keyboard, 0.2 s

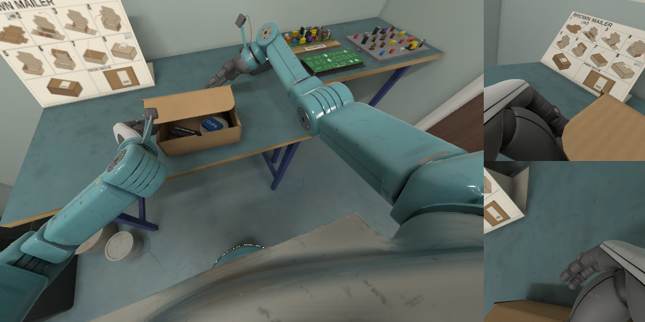R -105 335 490, -76 22 -62, -32 70 64, 69, tips 15 5 124, 21 89 126, 4 89 125. L -241 329 305, 15 54 83, 98 0 -18, 0, tips 16 -36 125, 22 -53 126, 4 -50 124. Base. Camera 1218, 0 86 50, 100 0 0

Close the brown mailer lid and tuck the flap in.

R> d8 f1 s9 e3 L> x1 thumb 0 4 1 index 1 -5 2
